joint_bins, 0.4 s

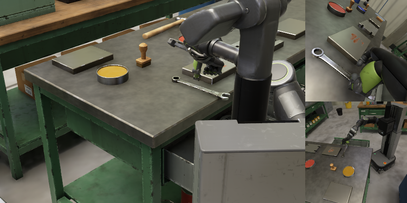R joints 111 1 70 43 82 77 -95, 670 6 873, 11 12 -99, 78 -63 1, 14, tips 19 30 97, 21 71 97, 7 50 71, -12 46 63, -26 44 58. Torso joints 578. Camera -653 188 1505, 88 -1 -48, -2 -100 -1

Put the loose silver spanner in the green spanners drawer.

125 130 126 130 126 125 130 71 128 127 129 128 128 128 128 128 128 128 128 128 128 128 128 128
